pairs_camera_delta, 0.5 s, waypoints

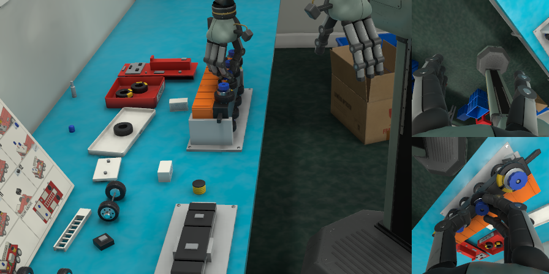R 56 -171 1638, 7 87 48, -73 37 -57, 22, tips 0 -17 144, 23 12 144, 0 22 147, -23 12 144. L 270 -154 1246, 7 87 49, -49 -39 78, 126, tips 0 76 145, 23 -74 147, 0 -74 147, -23 -74 147. Base. Camera 808, -7 -87 -49

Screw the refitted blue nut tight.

R: position x=-1 y=+0 z=+0 rotation rx=-1.7 ry=-24.9 rz=-13.4 grip=+5 thumb thumb_x=+0 thumb_y=-3 thumb_z=+0 index index_x=+0 index_y=+2 index_z=+0 middle middle_x=+0 middle_y=+3 middle_z=+0 ring ring_x=+0 ring_y=+2 ring_z=+0 | L: position x=+0 y=+0 z=+0
